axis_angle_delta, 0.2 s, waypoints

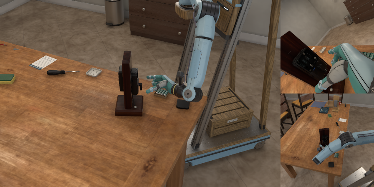R 620 362 162, 91 -36 -22, -37 -93 2, 73, tips 14 -13 123, 16 104 124, 6 46 85, -11 41 83, -22 43 89. Camera 1040 1541 1069, -24 -75 -61, -95 32 -2

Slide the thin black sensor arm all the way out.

position: 0.0 0.0 0.0; rotation: 0.22 -0.97 -0.11 0.2; gripper: 6.7; thumb: 0.1 0.4 0.1; index: -0.1 -0.2 0.1; middle: 0.0 -0.3 -1.1; ring: 0.1 0.0 -1.7; little: 0.0 -0.4 -2.9
